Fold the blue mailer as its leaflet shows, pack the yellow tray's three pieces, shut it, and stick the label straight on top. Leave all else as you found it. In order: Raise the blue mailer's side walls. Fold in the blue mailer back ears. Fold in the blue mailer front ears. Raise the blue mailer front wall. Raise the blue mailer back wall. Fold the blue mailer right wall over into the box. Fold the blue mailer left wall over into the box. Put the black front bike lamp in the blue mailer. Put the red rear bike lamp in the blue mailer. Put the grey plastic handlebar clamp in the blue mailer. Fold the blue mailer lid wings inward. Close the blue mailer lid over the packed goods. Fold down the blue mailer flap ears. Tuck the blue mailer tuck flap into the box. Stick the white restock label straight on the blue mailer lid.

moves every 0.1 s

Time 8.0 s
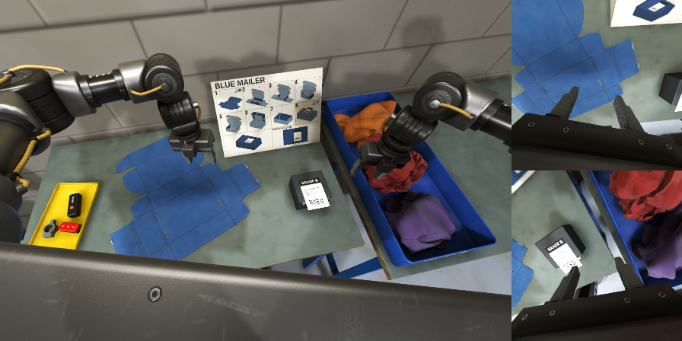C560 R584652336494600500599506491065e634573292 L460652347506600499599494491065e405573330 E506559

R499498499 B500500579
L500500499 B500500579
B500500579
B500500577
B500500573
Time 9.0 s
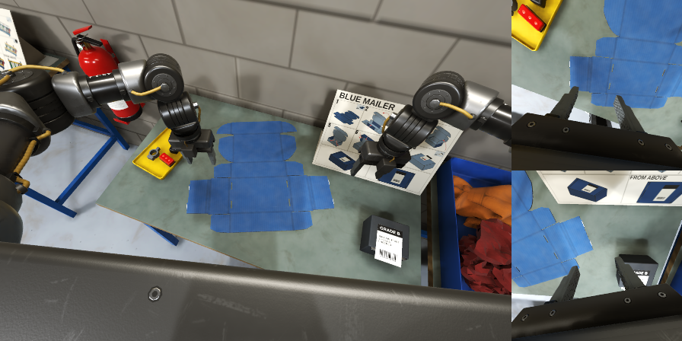C560 R584652336494600500599506491065e633573294 L460652347506600499599494491065e403573329 E506559

B500500539
R501500499 B500500531
R501500499 B500500522
L501500500 B500500513
R502500499 L502500500500501500500
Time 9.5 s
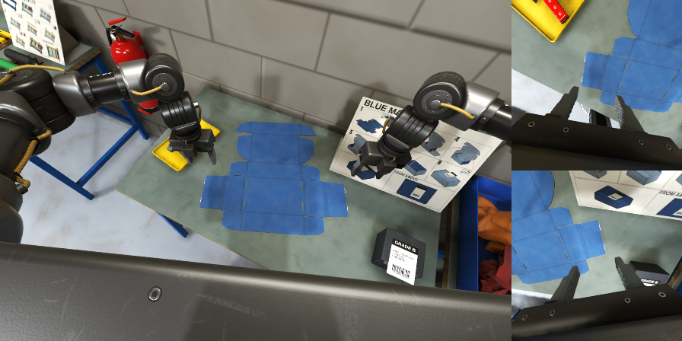C560 R585652336494600500599506491065e632573296 L461652347506600499599494491065e402573327 E506559

hold
hold
hold
hold
hold
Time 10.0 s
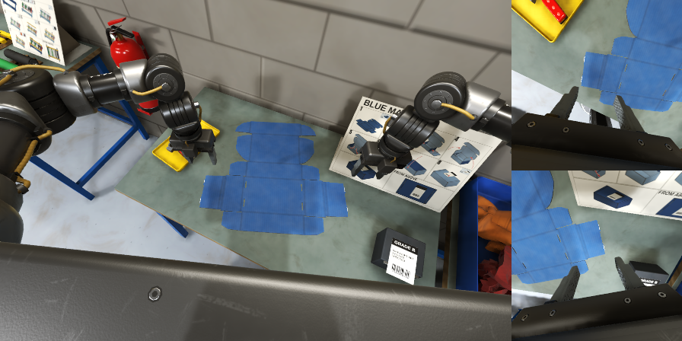C560 R585652335494600500599506491065e632573296 L461652347506600499599494490065e402573327 E506559

R500502500 L500503500
R500509500e500509500 L500509500e500509500
R500518500e500518500 L500518500e500518500
R500525500e500524500 L500525500e500524500
R500528500e500526499 L500528500e500526499
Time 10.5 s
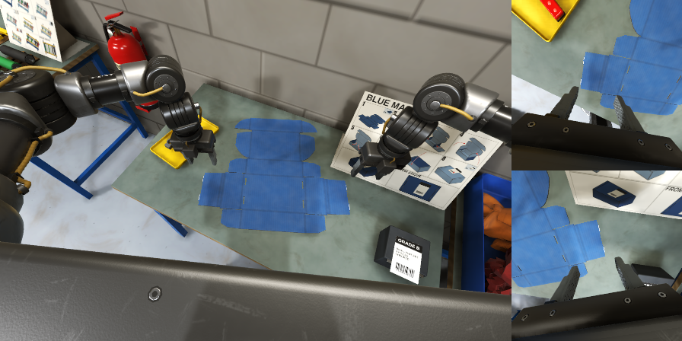C560 R585653335494600500599506491065e632572296 L461653347506600499599494490065e402572327 E506559

R500526500e500524499 L500525500e500524499
R500521500e500521500 L500520500e500521500
R500517500e500520500 L500517500e500519501
R500513500e501517501 L500513499e499516501
hold
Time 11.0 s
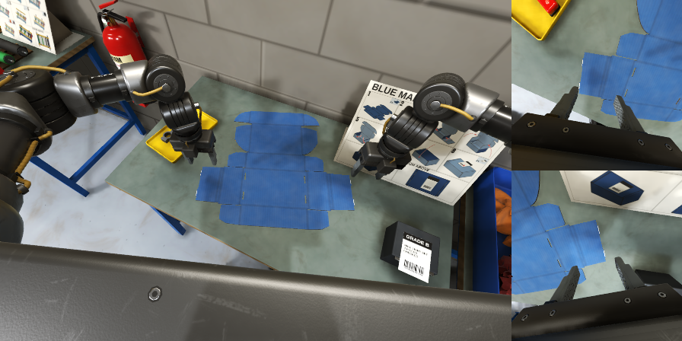C560 R585652336494600500599506491065e632572296 L461652347506600499599494490065e402572327 E506559

L500501500
hold
hold
hold
hold
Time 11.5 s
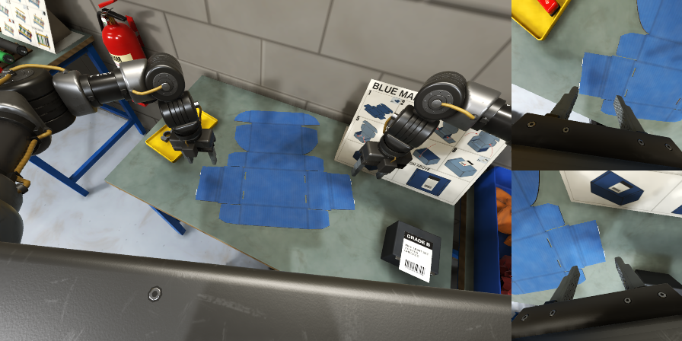C560 R585651336494600500599506491065e632573296 L461651347506600499599494490065e402573328 E506559

R500500500 E492498
E480495
E475494
E481496
hold
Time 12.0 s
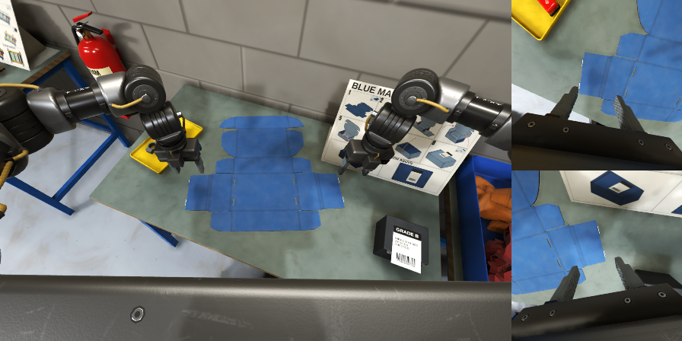C558 R575652342494600500600506500065e626573307 L451652343506600500600494499065e394573318 E500558

hold
hold
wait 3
R495511502500499500500e495501503 L494511497500499500500e495498498
R490524504500498500500e489503507 L490523495500498500500e492496497
R489542504e485505510 L488541494500497500500e495503496
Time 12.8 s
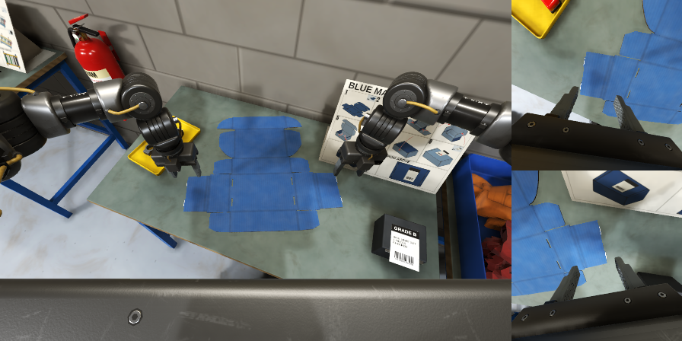C558 R573655343494600500600506502065e623574309 L448655342506600500600494501065e391573317 E500558

R492554503e484514507 L491554496e501517495
R497558502e485523502 L494559498
R499553500501499500500 L499553499
R501538500 L501537500501500500500
R501523499 L500522499
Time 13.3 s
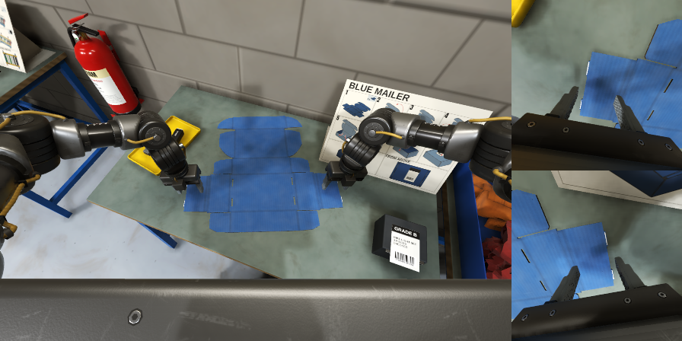C558 R571681344494600499600506504065e616583310 L446681340506600499600494503065e395583314 E500558

R499512500 L499512499
R499509499 L500509499
hold
hold
R496501500 L505502500
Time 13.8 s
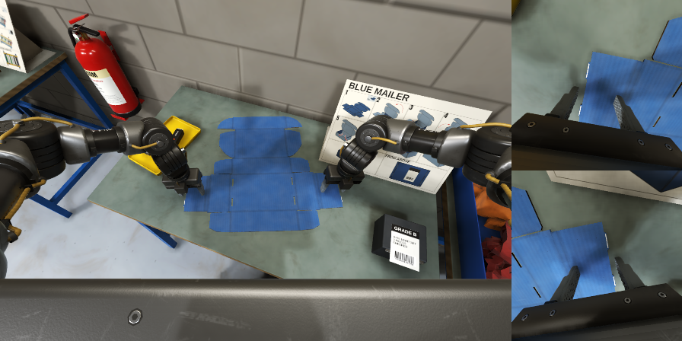C558 R571685344494600500600506504065e615585311 L446685340506600500600494503065e396586314 E500558

R491501500 L509501501
R487501500 L513501501
R487499500 L513499501
R489494500 L511494500
R490487500 L510487500
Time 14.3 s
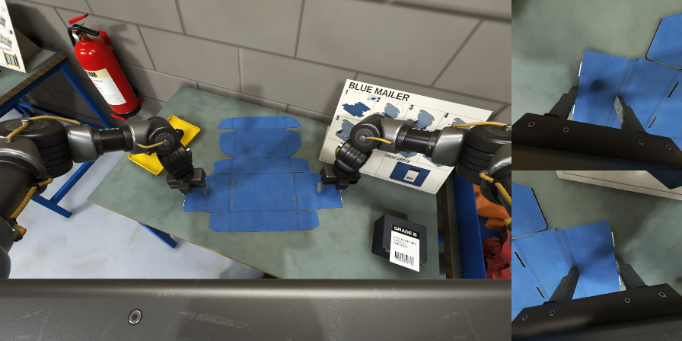C558 R568685344496600500600504503068e613586311 L448684340504600500600496503067e398586315 E500558

R487480500 L512480500
R484477500 L516477500
R480477500500500503507 L520476501
R476478500 L524478501500500497507
R474482500 L526481501
